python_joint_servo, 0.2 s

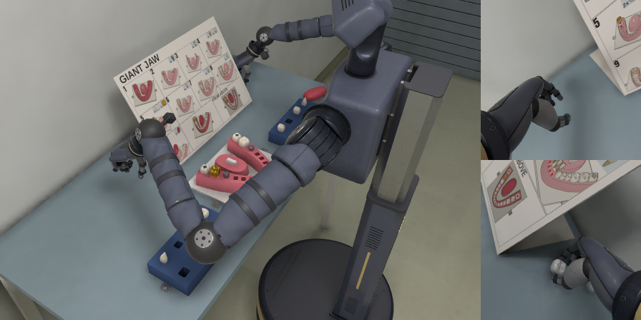R joints 77 61 -94 79 104 -40 -28, 604 -348 16, 0 0 -100, 79 61 0, 16, tips 15 24 125, 15 67 126, 6 44 74, -10 40 66, -21 39 59. L joints 37 61 -26 111 53 -79 32, 545 354 127, 0 0 -100, -100 -1 0, 20, tips 15 -22 124, 15 -71 125, 7 -43 74, -10 -40 66, -21 -39 60. Torso joints 659. Base. Camera -178 998 1020, 37 -64 -68, -86 -50 1
right.servo_j([1.342, 1.061, -1.635, 1.385, 1.810, -0.695, -0.495])
right.gripper.move(0.016)
right.move_thumb(0.015, 0.024, 0.125)
right.move_index(0.015, 0.067, 0.126)
right.move_middle(0.006, 0.044, 0.074)
right.move_ring(-0.010, 0.040, 0.066)
right.move_little(-0.021, 0.039, 0.059)
left.servo_j([0.646, 1.068, -0.453, 1.935, 0.922, -1.387, 0.557])
left.gripper.move(0.020)
left.move_thumb(0.015, -0.022, 0.124)
left.move_index(0.015, -0.071, 0.125)
left.move_middle(0.007, -0.043, 0.074)
left.move_ring(-0.010, -0.040, 0.066)
left.move_little(-0.021, -0.039, 0.060)
torso.move(0.659)
base.move(0.000, 0.000, 0.000)

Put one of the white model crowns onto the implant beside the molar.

right.servo_j([1.344, 1.064, -1.635, 1.388, 1.809, -0.697, -0.494])
right.gripper.move(0.000)
right.move_thumb(0.017, 0.042, 0.120)
right.move_index(0.018, 0.050, 0.120)
right.move_middle(0.006, 0.044, 0.071)
right.move_ring(-0.010, 0.040, 0.063)
right.move_little(-0.021, 0.039, 0.057)
left.move_index(0.015, -0.072, 0.125)
left.move_middle(0.006, -0.044, 0.075)
left.move_little(-0.021, -0.039, 0.059)
